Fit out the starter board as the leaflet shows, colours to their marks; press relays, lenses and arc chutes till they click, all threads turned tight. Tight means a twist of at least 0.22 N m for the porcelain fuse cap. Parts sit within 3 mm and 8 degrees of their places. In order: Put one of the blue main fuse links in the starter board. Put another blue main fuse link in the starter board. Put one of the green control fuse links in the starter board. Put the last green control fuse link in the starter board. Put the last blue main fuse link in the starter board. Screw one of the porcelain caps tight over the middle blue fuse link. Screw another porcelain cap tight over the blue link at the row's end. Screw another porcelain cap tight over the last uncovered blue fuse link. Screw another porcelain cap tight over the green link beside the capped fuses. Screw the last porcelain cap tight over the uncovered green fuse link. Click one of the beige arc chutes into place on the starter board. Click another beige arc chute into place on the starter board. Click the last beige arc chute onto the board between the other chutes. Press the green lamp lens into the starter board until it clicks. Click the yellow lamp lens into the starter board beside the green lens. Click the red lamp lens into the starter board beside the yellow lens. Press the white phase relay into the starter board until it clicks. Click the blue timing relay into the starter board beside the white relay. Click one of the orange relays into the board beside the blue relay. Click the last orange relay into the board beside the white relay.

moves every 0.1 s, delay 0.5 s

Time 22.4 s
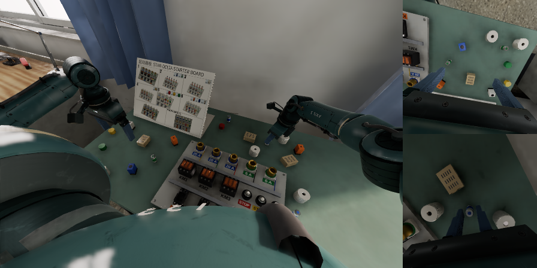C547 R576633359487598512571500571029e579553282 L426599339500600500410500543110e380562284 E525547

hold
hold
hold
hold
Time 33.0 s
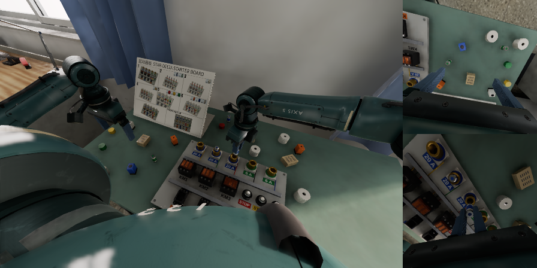C547 R532616334500600499571501570016e582539282 L427599339500600500410500543110e380562284 E525547

hold
hold
R501506500
R501512501
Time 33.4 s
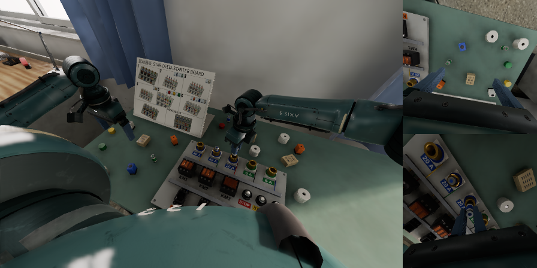C547 R532618335500600500571500571016e582540282 L427599339500600500410500543110e380562284 E525547

R500516501
R500516500
R501515500
R500512500
R500507500
hold
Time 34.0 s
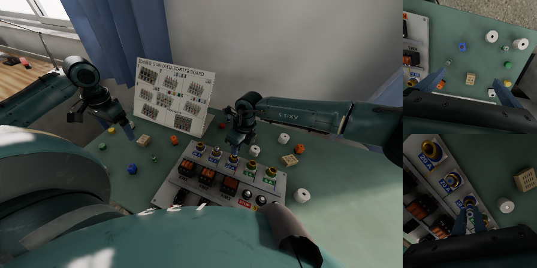C547 R532620335500600500571500570016e581542282 L427599339500600500410500543110e380562284 E525547

hold
R500500500
R500500500500500500513
hold
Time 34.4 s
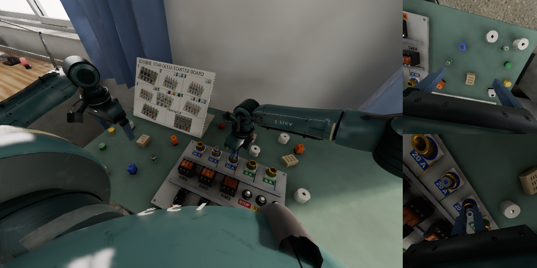C547 R532626335500600500571500570016e580545282 L427599339500600500410500543110e380562284 E525547

hold
hold
hold
hold
R500492500
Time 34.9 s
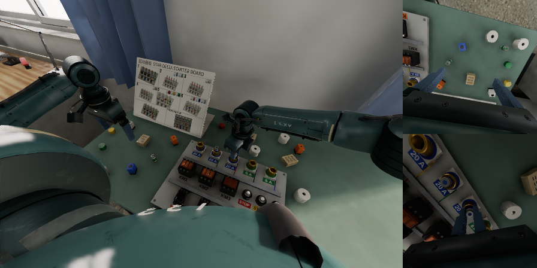C547 R532627335500600500571500570016e580546282 L427599339500600500410500543110e380562284 E525547

R500483500
R500477500
R500477500
R500481500
R500487500
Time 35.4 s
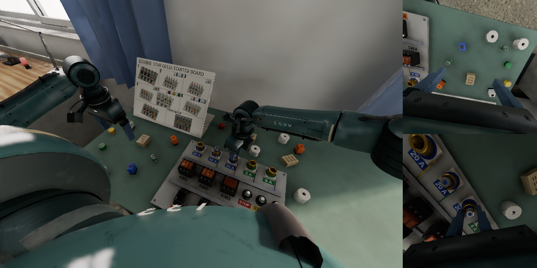C547 R532627335500600500571500570029e580546282 L427599339500600500410500543110e380562284 E525547

R500494500
hold
hold
hold
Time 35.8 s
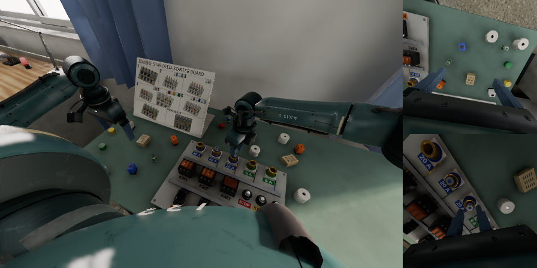C547 R532619335500600500571500570029e582541282 L427599339500600500410500543110e380562284 E525547

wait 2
B500495500
B501487500
B502478500
B502473500
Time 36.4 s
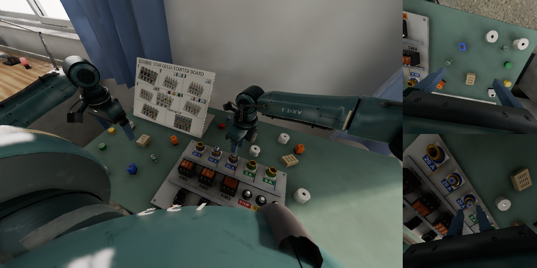C547 R532615335500600500571500570029e582539282 L427599339500600500410500543110e380562284 E525547

B502474500
B502480500
B501490500
hold
hold
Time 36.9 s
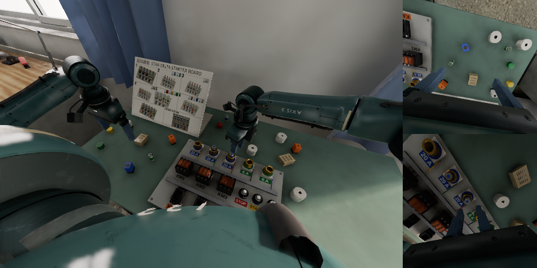C547 R533615335500600500571500570029e582539282 L427599339500600500410500543110e380562284 E525547

hold
hold
hold
hold
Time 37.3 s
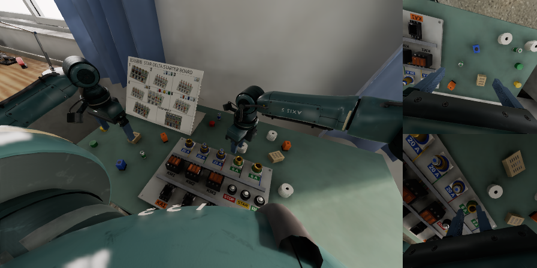C547 R532615335500600500571500570029e582539282 L426599339500600500410500543110e379562284 E525547

hold
B500497500
B500490500
B501483500
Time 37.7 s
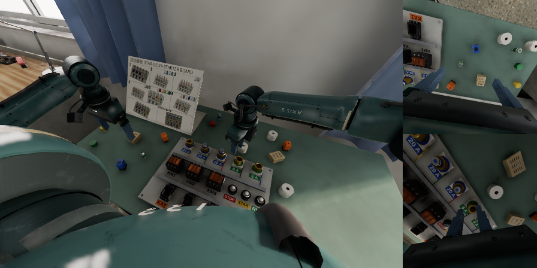C547 R532615335500600500571500570029e582539282 L427599339500600500410500543110e380562284 E525547

B501480500
B501485500
hold
hold
hold
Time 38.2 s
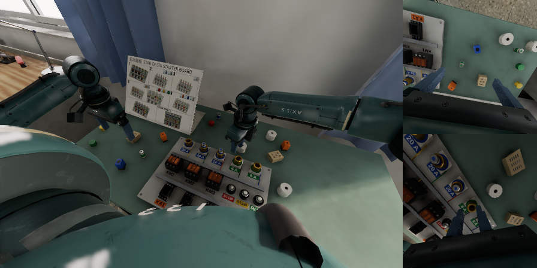C547 R533615335500600500571500570029e582539282 L427599339500600500410500543110e379562284 E525547

hold
hold
hold
hold
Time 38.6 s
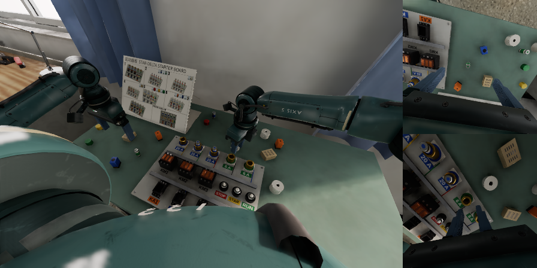C547 R532615335500600500571500570029e582539282 L426599339500600500410500543110e379562284 E525547

B500501500
B500505500
B500512500
B500519500
B500526500
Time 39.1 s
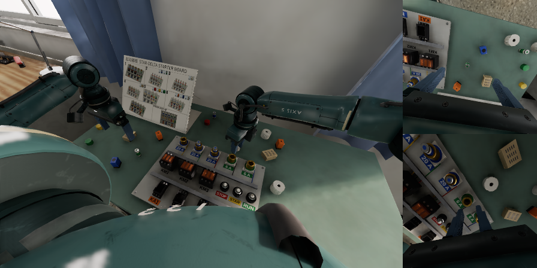C547 R532615335500600500571500570029e582539282 L427599339500600500410500543110e380562284 E525547

B500531500
B500534500
B500534501
B500533501
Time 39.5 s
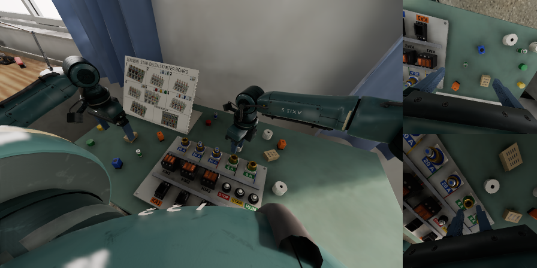C547 R532615335500600500571500570029e583539282 L426599339500600500410500543110e380562284 E525547

B500530500
B500525500
B499518500
B499511500
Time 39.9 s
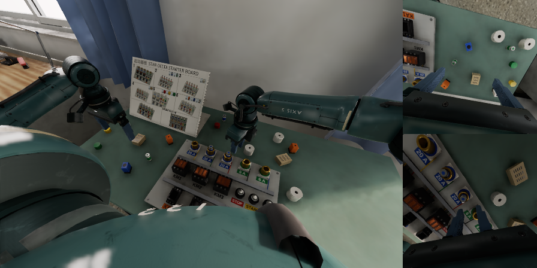C547 R532615335500600500571500570029e584539281 L427599339500600500410500543110e381562283 E525547

hold
hold
hold
hold
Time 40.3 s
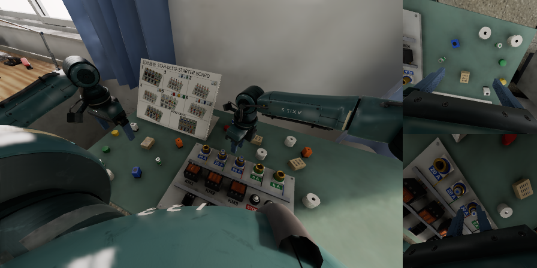C547 R533615335500600500571500570029e583539281 L427599339500600500410500543110e381562283 E525547

hold
hold
hold
hold
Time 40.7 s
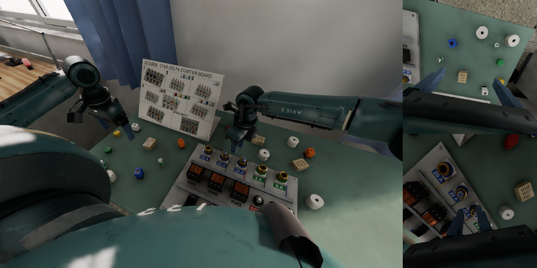C547 R532615335500600500571500570029e582539282 L427599339500600500410500543110e379562284 E525547

L501500500
L503501500
L505502501500501499500
L508502501e502503504
L510502501500501499500e503504505
L513503501500501498500e504503507
